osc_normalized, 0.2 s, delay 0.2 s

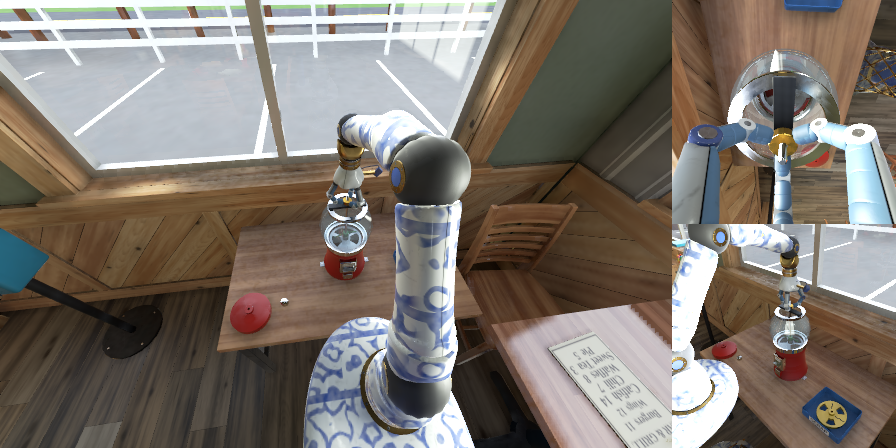R 555 39 370, 0 1 -100, -89 46 0, 24, tips 0 -21 132, 17 9 131, -17 8 132. Base. Head -7 49. Camera 18 141 883, 66 -8 -75, -12 -99 0

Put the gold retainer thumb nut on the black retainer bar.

[0.003, -0.001, 0.025, 0.000, 0.000, 0.000, 0.88, 0.000, 0.000, 0.000, 0.000, 0.000, 0.000, 0.000, 0.000, 0.000, 0.000, 0.000, 0.000, 0.000, 0.000]
